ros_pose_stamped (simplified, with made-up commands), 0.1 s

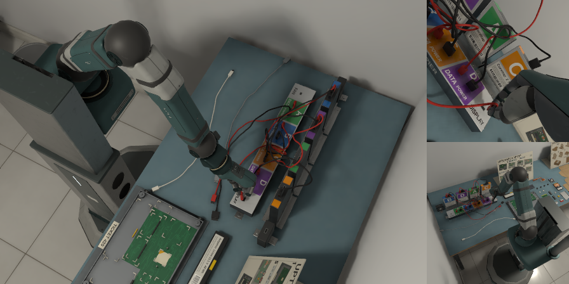R 26 -518 79, -20 -4 -98, 20 -98 0, 0, tips 15 38 124, 16 57 125, 7 46 63. Base. Camera -406 -781 1431, 35 28 -89, 49 -87 -7
pose: {position: {x: 0.0261, y: -0.5180, z: 0.0795}, orientation: {x: 0.990, y: 0.098, z: -0.104, w: 0.011}}
gripper: {position: 0.0000}
thumb: {thumb_x: 0.0148, thumb_y: 0.0385, thumb_z: 0.1242}
index: {index_x: 0.0160, index_y: 0.0567, index_z: 0.1253}
middle: {middle_x: 0.0067, middle_y: 0.0456, middle_z: 0.0631}
base: {forward: 0.0000, left: 0.0000, turn_left: 0.000}

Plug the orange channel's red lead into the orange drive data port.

pose: {position: {x: 0.0269, y: -0.5170, z: 0.0794}, orientation: {x: 0.984, y: 0.123, z: -0.125, w: 0.019}}
thumb: {thumb_x: 0.0155, thumb_y: 0.0478, thumb_z: 0.1211}
index: {index_x: 0.0175, index_y: 0.0474, index_z: 0.1219}
middle: {middle_x: 0.0066, middle_y: 0.0456, middle_z: 0.0631}
base: {forward: -0.0001, left: 0.0000, turn_left: 0.000}
